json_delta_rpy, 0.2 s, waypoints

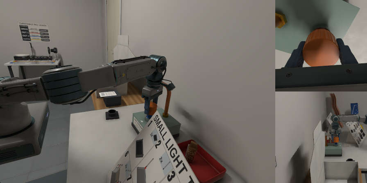R 652 -198 145, 0 0 -100, -90 -43 0, 57. Camera 330 -661 462, 43 82 -38, 90 -44 7

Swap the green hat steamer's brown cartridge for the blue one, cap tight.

{"arm": {"position": {"x": -0.4, "y": -1.0, "z": -11.6}, "rotation": {"roll": -0.3, "pitch": -0.1, "yaw": -0.1}, "grip": 0.43}}
